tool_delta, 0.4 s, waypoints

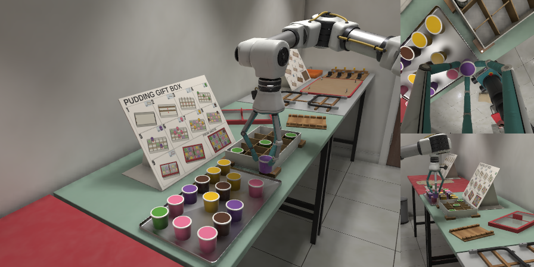R 175 390 775, 0 100 0, 98 0 -22, 40, tips 0 -26 199, 23 14 199, -23 13 199. Base. Camera 482, -1 37 93, 100 4 0

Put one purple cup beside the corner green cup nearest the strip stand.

R663543480499500528485t500507498i491495497m510494497 B500500500
